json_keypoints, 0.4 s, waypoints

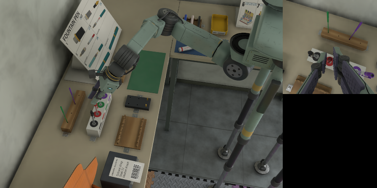R 720 362 941, 47 28 -84, 52 -86 1, 14. Camera 273 958 1865, 24 -58 -78, -93 -38 0
{"arm": {"points": [663.5, 329.2, 1041.6, 710.9, 376.9, 940.7, 728.4, 347.8, 940.9]}}

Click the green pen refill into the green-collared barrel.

{"arm": {"points": [703.2, 354.5, 1070.3, 749.7, 401.8, 968.9, 767.3, 372.7, 969.1]}}
